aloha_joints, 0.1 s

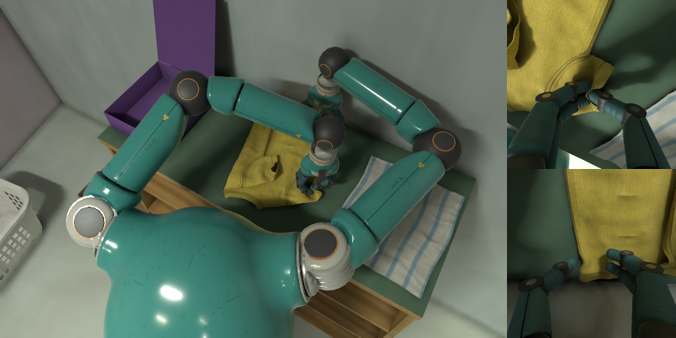R joints 117 71 -68 100 100 -92 -22, 545 -185 886, 5 9 -100, 19 98 9, 43, tips 0 -30 145, 12 29 147, -12 29 147. L joints 152 9 -92 81 -60 78 18, 344 -196 865, 2 7 -100, 19 -98 -6, 0, tips 0 4 141, 12 -8 145, -12 -7 144. Torso joints 323. Base. Camera -194 -193 1758, 53 15 -83, 19 -98 -6
[2.653, 0.165, -1.605, 1.416, -1.052, 1.364, 0.314, 0.00, 0.000, 0.004, 0.141, 0.012, -0.008, 0.145, -0.012, -0.007, 0.144, 2.042, 1.238, -1.182, 1.740, 1.753, -1.602, -0.387, 0.34, 0.000, -0.030, 0.145, 0.012, 0.029, 0.147, -0.012, 0.029, 0.147, 0.323, 0.000, 0.000, 0.000]

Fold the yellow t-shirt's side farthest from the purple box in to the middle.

[2.652, 0.165, -1.606, 1.416, -1.053, 1.362, 0.315, 0.00, 0.000, -0.015, 0.129, 0.012, 0.010, 0.135, -0.012, 0.009, 0.136, 2.037, 1.247, -1.178, 1.747, 1.755, -1.597, -0.389, 0.33, 0.000, -0.029, 0.145, 0.012, 0.028, 0.146, -0.012, 0.028, 0.146, 0.323, 0.000, 0.000, 0.000]
